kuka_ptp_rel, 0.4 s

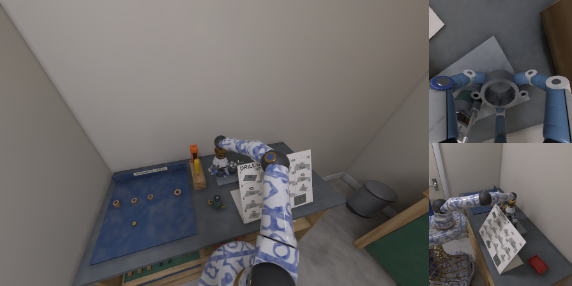R joints -152 -69 -120 74 -59 69 -2, 631 23 33, 0 0 -100, 81 59 0, 51, tips 0 -35 138, 29 16 136, -29 16 136. Torso joints 576. Base. Camera 26 139 754, 78 -11 -61, -13 -99 0

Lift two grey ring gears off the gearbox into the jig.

PTP_REL {A1 -0.33, A2 -1.10, A3 -0.59, A4 -0.37, A5 -0.57, A6 -0.58, A7 0.11}
GRIP(49.9)
SET_thumb({thumb_x 0.0, thumb_y -9.2, thumb_z 4.0})
SET_index({index_x 8.3, index_y 5.2, index_z 4.3})
SET_middle({middle_x -9.9, middle_y 5.5, middle_z 4.4})
